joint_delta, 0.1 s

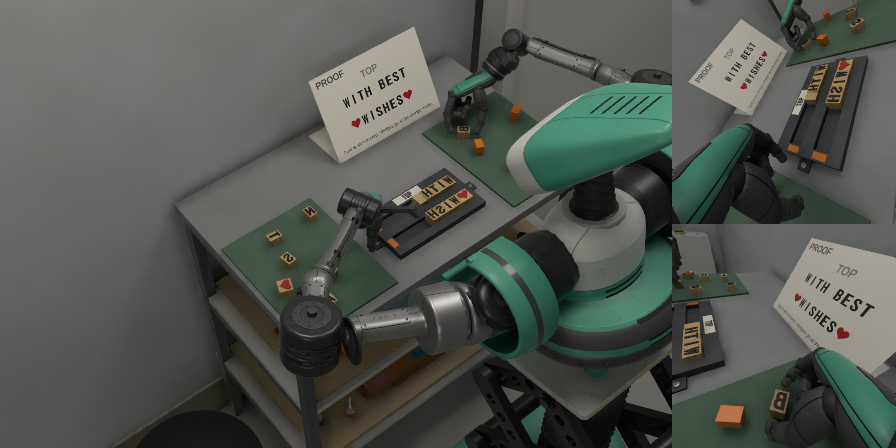R joints 78 49 -71 64 121 -70 -31, 577 -222 879, -36 35 -86, 71 71 -1, 28, tips 15 17 124, 15 76 125, 6 44 73, -10 42 63, -22 40 56. L joints 129 72 -125 131 79 -44 22, 433 160 919, 0 0 -100, -75 66 0, 28, tips 16 -17 124, 15 -77 125, 6 -43 74, -10 -41 65, -21 -39 59. Torso joints 217. Base. Camera -522 901 2315, 55 -38 -75, -61 -79 -5

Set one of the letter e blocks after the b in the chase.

R500500500500500500500501t500500500i500500500m500500501r500499502l500500502 L500500500500500500500499t500500500i500501500m500500499r500500500l501500500 B500500500
